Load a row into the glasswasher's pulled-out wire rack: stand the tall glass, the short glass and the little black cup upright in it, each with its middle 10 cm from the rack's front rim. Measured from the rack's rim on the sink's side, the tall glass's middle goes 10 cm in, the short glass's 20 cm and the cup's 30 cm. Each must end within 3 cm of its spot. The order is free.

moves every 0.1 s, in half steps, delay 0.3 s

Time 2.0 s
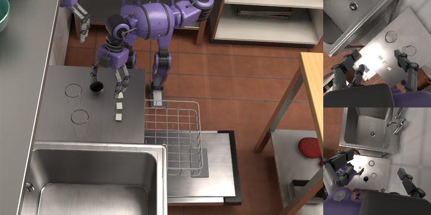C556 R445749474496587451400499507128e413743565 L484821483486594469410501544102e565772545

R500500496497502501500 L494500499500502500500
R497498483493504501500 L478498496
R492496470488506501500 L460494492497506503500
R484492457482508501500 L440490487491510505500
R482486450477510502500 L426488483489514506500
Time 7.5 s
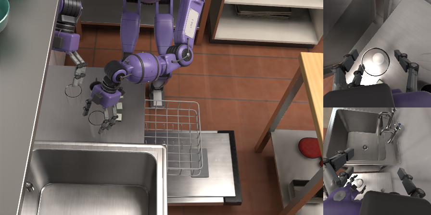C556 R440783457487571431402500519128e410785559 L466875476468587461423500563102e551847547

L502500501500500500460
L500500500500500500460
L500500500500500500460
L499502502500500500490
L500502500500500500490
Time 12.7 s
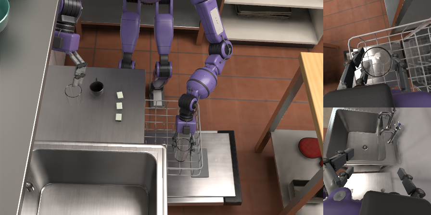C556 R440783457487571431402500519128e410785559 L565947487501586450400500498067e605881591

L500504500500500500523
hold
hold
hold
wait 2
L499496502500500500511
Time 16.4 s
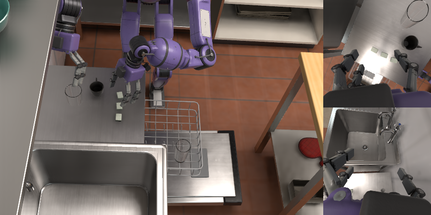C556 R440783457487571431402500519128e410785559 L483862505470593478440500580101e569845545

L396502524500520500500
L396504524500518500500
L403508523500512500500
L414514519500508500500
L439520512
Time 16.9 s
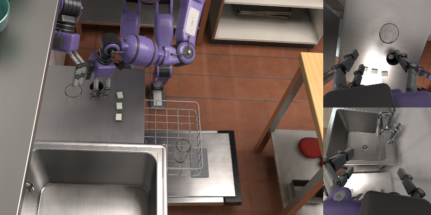C556 R440783457487571431402500519128e410785559 L454863512468594486460500592101e545838544

L466520506
L488512503
hold
L501500498
hold
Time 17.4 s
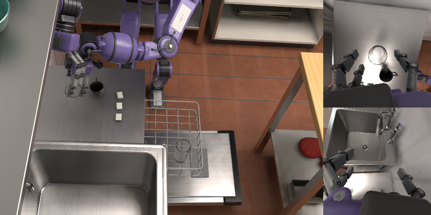C556 R440783457487571431402500519128e410785559 L437867516468594488465500594101e532836548

L501504498
L503518499
L503538499
L505558498
L505566498500500500482
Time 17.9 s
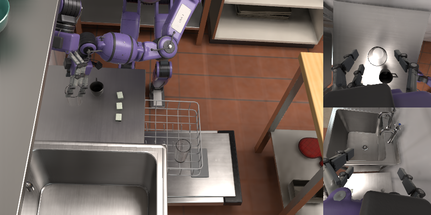C556 R440783457487571431402500519128e410785559 L437868516468594488465500594101e533837548

L503556499
L500538500
L500518500
hold
hold
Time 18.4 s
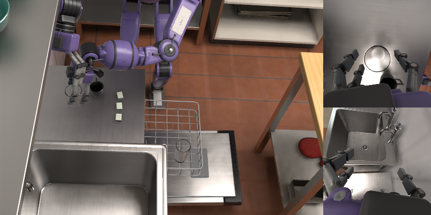C556 R440783457487571431402500519128e410785559 L438883516468594488465500594101e535845550

L499500502500500500460
L500500500500500500460e503494497
L500500500500500500460
L501500498500500500490
L500500500500500500490
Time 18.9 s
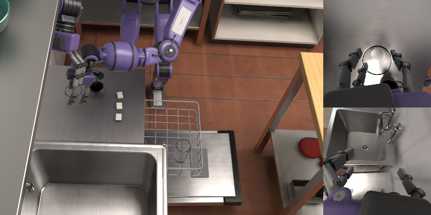C556 R440783457487571431402500519128e410785559 L438884516468594488465500594069e535845550

L500500500500500500490
L500494500
L500484500
L500468500
L500456500
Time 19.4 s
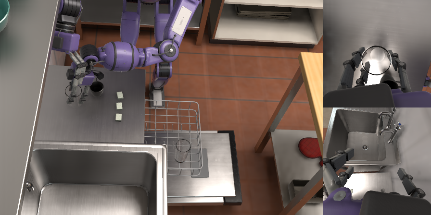C556 R440783457487571431402500519128e410785559 L438884516468594488465500594066e535844550

L500456500
L500464500
L500476500
hold
hold
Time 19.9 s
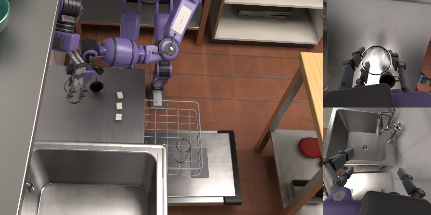C556 R440783457487571431402500519128e410785559 L438874516468594488465500594066e534840548

hold
L504478500
L513460500
L543456498
L575464500500498500500
L598480497500494500500
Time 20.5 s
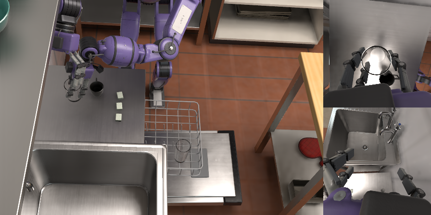C556 R440784457487571431402500519128e410785559 L438870516468594488465500593066e535838547

L605494496501490498500
L607502497503482499500
L607500497503476499500e590522502
L609500498501472498500e598504499
L610500496501470498500e602490499
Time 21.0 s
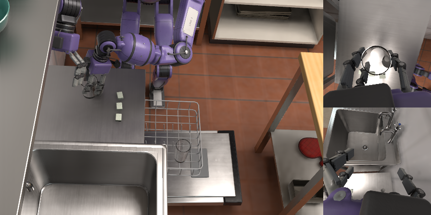C556 R440783457487571431402500519128e409785559 L461864515468594485459500591066e556844545

L608502495503466499500e606478501
L607500497503464499500e598482508
L605500498501464498500e593480514
L603502497501464498500e591476518
L601502496501464498500e581486525
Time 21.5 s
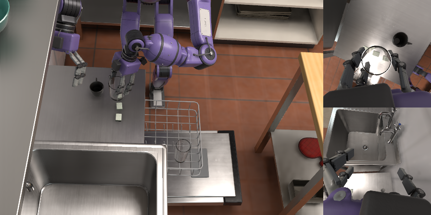C556 R440784457487571431402500519128e410785559 L491864514474594477434500575066e584842546

L600504498503464499500e573498532
L600510498503464499500e571502537
L601516496500462500500e569504541
L601524496500464500500e568508547
L598534497501464498500e565508550
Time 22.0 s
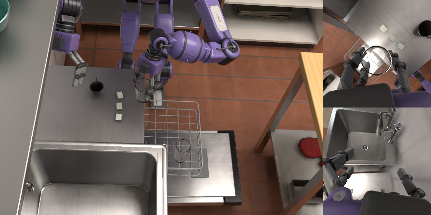C556 R440783457487571431402500519128e410785559 L519864513483594470412500548066e606839554

L594546497501466498500e561508553
L587558498501468498500
L578570499500472500500
L569580499498476499500
L555588499499482497500
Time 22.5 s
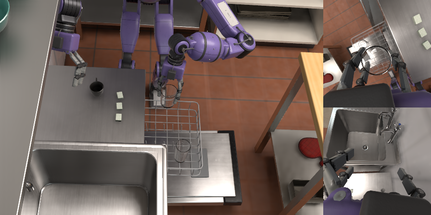C556 R440784457487571431402500519128e410785559 L546874512494594466401500516066e624842568

L543594498501488498500
L531600499e506544545
L522604501e500544542
L513604501e494540532
L505604503e488540525
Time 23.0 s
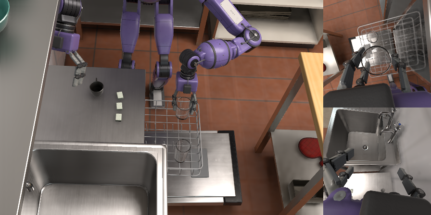C556 R440783457487571431402500519128e410785559 L562898512501594466400500498066e630851582

L499606502e484542521
L498606499e478542519
L497606501e475542517
L497602503e474540514
L497590501e473534512
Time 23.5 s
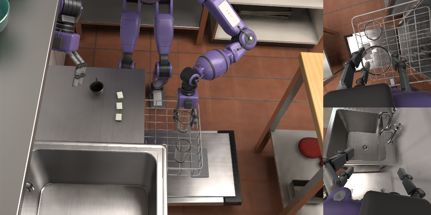C556 R440784457487571431402500519128e410785559 L565928512501594466400500498066e627862589

L496574500e474528508
L497554501e480520504
L497536501
L496514498
hold
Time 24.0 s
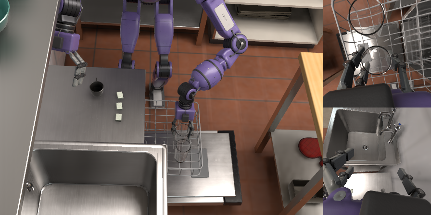C556 R440783457487571431402500519128e410785559 L565953512501594466400500498066e620871592

L499502502500500500500
hold
L500504500500500500523
hold
hold
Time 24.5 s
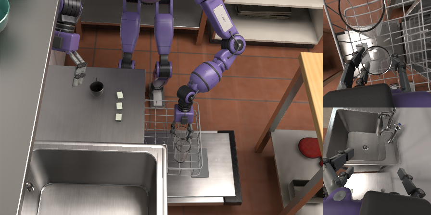C556 R440783457487571431402500519128e410785559 L564956512500594465400500498066e619872592

hold
hold
hold
L500496500500500500503
L500480500
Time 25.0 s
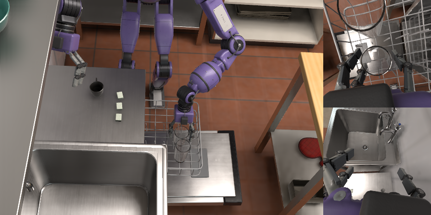C556 R440784457487571431402500519128e410785559 L565956512500594466400500498091e619872592

L500460500
L498434499
L498414499
L501402498e530460483
L500398500e527456480
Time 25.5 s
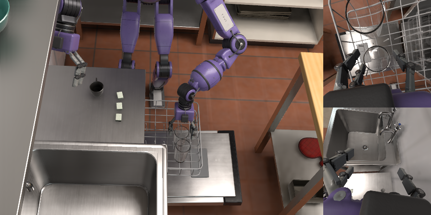C556 R440783457487571431402500519128e410785559 L564947512500594465400500498094e622869592

L496396500e521460479
L491396500e514462475
L486398502504500500500
L479398501507500499500
L471400504509500500500
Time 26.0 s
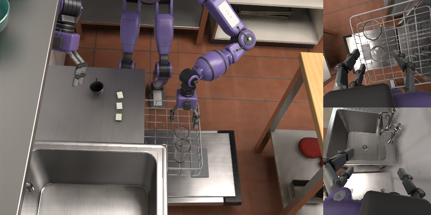C556 R440783457487571431402500519128e410785559 L563919512500594465400500498094e629858587

L463402505509500500500
L451408506509500500500
L440416510509500500500e458474434
L429424511511500501500e456452424
L417434512511500501500e452434418
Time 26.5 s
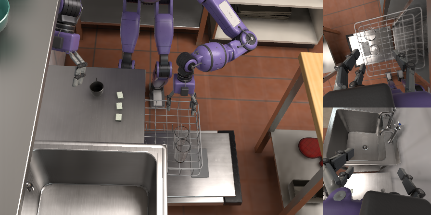C556 R440783457487571431402500519128e410785559 L555892514501596471400500498094e624851575

L410448513511500501500e444430421
L405460515513502501500e435428426
L399472517513502501500e430432432
L398482516511500501500e420446441
L396490516511500501500e413464451
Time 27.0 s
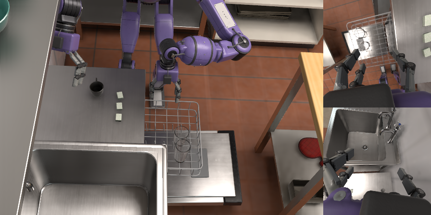C556 R440783457487571431402500519128e410785559 L532876517500598481400500498094e610835554

L396496516511500501500e406486461
L397500518511500501500e403496471
L397500518510500502500e406480474
L396498516508500502500e408476479
L398500516508500502500e407490487
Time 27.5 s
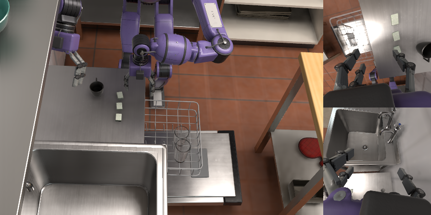C556 R440783457487571431402500519128e410785559 L503874522501600491400501498094e585827541

L398502516507500503500e403498495
L398506516505502503500
L405510515
L414514513502500501500
L439518509
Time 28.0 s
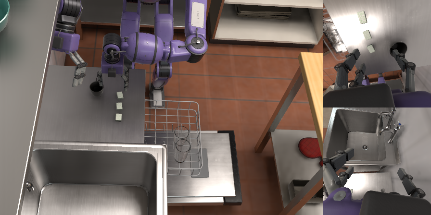C556 R440783457487571431402500519128e410785559 L475874527501600499400501498094e557823538

L464520505
L487514500
hold
hold
L500500500
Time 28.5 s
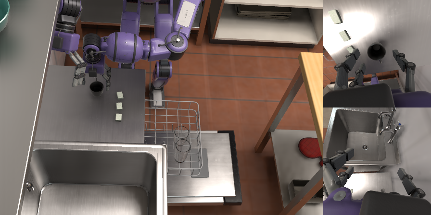C556 R440783457487571431402500519128e410785559 L460878529501600500400501498094e543825541

L500502500
L501514498
L503528499
L503542499
L501548498500500500478
L500542500
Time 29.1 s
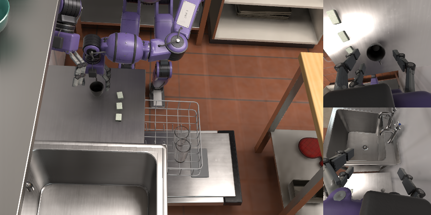C556 R440783457487571431402500519128e410785559 L460881529500600500400500498094e543827541

L500530500e504508502
L501514498
L501502498
hold
L500500500500500500460
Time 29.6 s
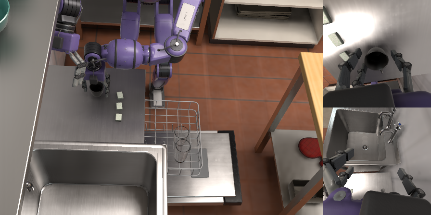C556 R440783457487571431402500519128e410785559 L460891529500600500400500498071e544831542

L500500500500500500460
L500500500500500500460
L500500500500500500490
L500498500499500502490
L500488500500500500490
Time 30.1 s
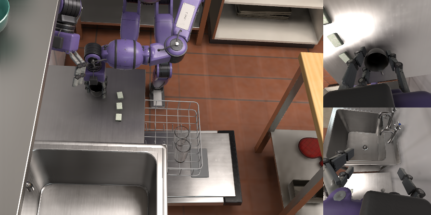C556 R440783457487571431402500519128e410785559 L461891528500600500400500498053e544831542

L500476500500500500500
L499464502
L500456500
L500460500
L500470500
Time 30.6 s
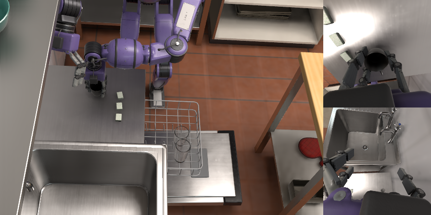C556 R440783457487571431402500519128e410785559 L461887529500600500400500498052e544829541

L500484500
hold
L500500500
hold
L502500501
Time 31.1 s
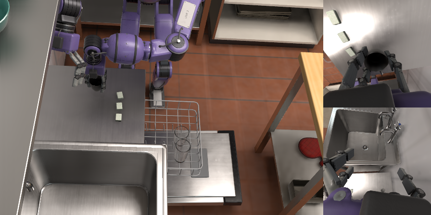C556 R440783457487571431402500519128e410785559 L461880529500600500400500498051e544825540

L519500502
L542498504
L571498504
L590498506e592504492
L600498509e599502495
L603498510e600504502
L606500509e601504510
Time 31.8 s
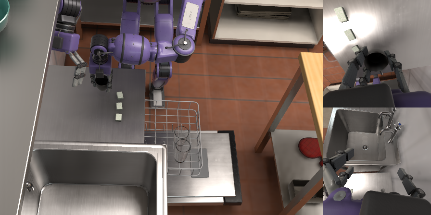C556 R440783457487571431402500519128e410785559 L472879529499600499400499498051e559827539

L606498509e602500514
L608498510e601498520
L608500510e600494527
L606502509
L604508509
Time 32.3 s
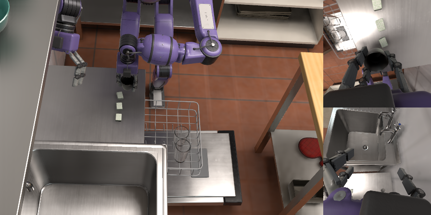C556 R440784457487571431402500519128e410785559 L501879532499600499400499498051e588828542

L604514509
L602522508
L600534509
L593544508
L584558508e566494557
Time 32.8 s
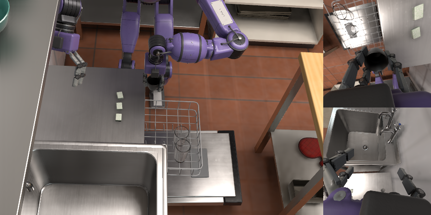C556 R440783457487571431402500519128e410785559 L530881535499600499400499498051e615826555

L578568508
L568578505
L556588504
L540594503
L531598504
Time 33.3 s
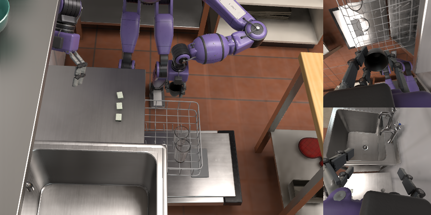C556 R440783457487571431402500519128e410785559 L554897537500600500400500498051e633827570

L521602503
L513602501e488544508
L506604501e480548504
L500604500e476554504
L497604501e473556505
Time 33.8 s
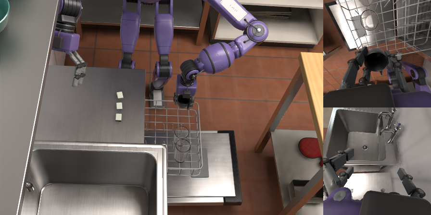C556 R440783457487571431402500519128e410785559 L563924538500600500400500498051e633838576

L497600501e471554504
L498584499
L498566499
L498548499
L499532502
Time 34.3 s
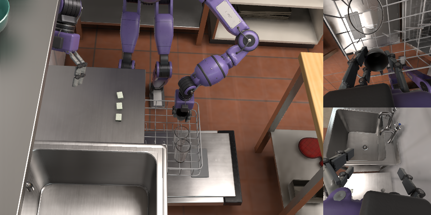C556 R440783457487571431402500519128e410785559 L564953538500600501400500498051e626852578

L498514499
hold
L500502500
hold
L500502500500500500526
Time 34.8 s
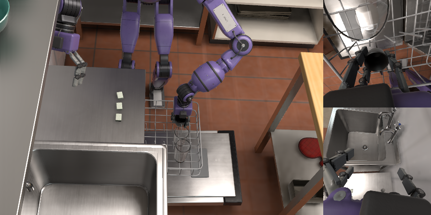C556 R440783457487571431402500519128e410785559 L564962538500600500400500498051e623856578

hold
hold
hold
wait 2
L500496500500500500514
L500482500
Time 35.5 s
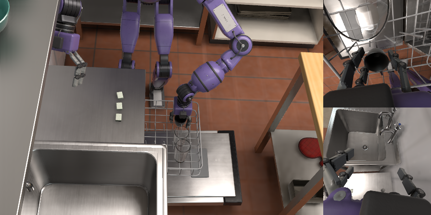C556 R440783457487571431402500519128e410785559 L564963538500600500400500498080e623857578

L500462500
L500436500
L498416499e526452492
L501404498e528444491
L500400500e528444493
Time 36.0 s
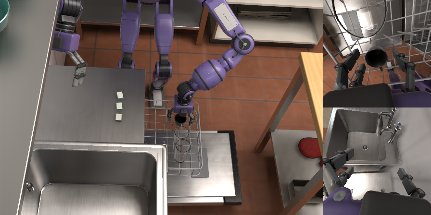C556 R440783457487571431402500519128e410785559 L564954538500600500400500498094e626853578

L500400500e525446494
L500406500e520448494
L499426502
L500448500
L500474500
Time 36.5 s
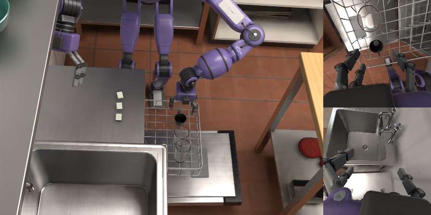C556 R440783457487571431402500519128e410785559 L564927538500600499400500498094e634837576

hold
hold
hold
hold
hold
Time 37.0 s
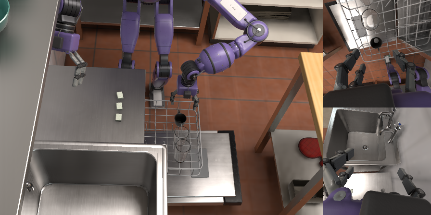C556 R440783457487571431402500519128e410785559 L564920538500600500400500498094e635834576

hold
hold
hold
hold
hold
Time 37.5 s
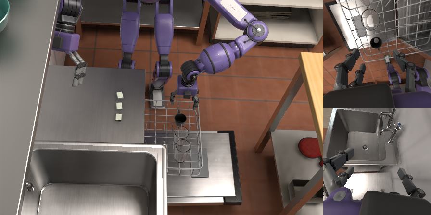C556 R440783457487571431402500519128e410785559 L564921538500600500400500498094e635834576

done
